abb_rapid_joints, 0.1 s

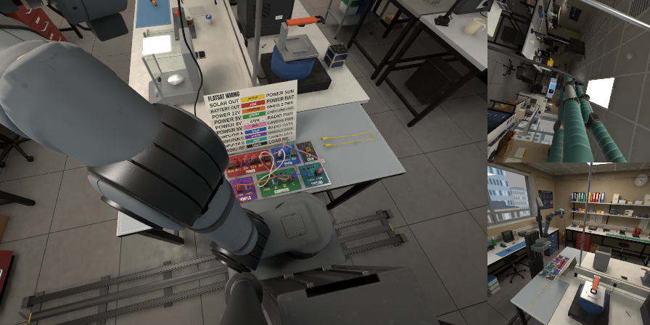R joints -94 40 7 67 -149 145 -133, 376 139 1629, 55 -84 -7, 75 44 49, 15. Torso joints 894. Base. Camera 3 158 1708, 46 -8 -89, -17 -98 0
MoveAbsJ [-94.1,40.0,6.8,67.2,-149.3,144.8,-133.4], vmax, fine, tool0;
g_MoveTo 15.1;
Set_torso [893.9];
Set_base [0.0,0.0,0.0];

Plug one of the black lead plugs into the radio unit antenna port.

MoveAbsJ [-94.2,40.1,6.6,67.3,-149.5,144.9,-133.5], vmax, fine, tool0;
g_MoveTo 10.1;
Set_base [0.6,-7.8,0.0];
